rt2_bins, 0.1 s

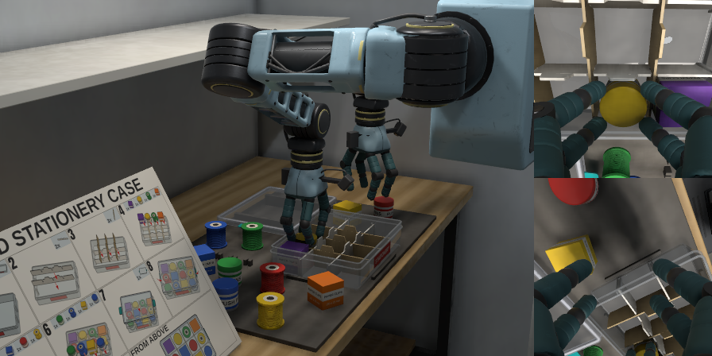R 352 -169 110, 0 0 -100, -91 40 0, 51, tips 19 -34 131, 19 33 131, -19 33 131, -19 -33 131. L 388 13 62, 0 0 -100, -11 99 0, 28, tips 19 22 131, 19 -22 131, -19 -23 131, -19 23 131. Base. Camera -291 1129 580, 54 -79 -30, -83 -56 -1

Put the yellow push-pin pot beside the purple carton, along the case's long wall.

0 124 143 128 128 128 128 138 128 128 128 128 128 128 128 128 128 128 128 128 132 132 136 128 128 132 183 128 129 128 128 127 128 128 128 128 128 129 128 128 128 128
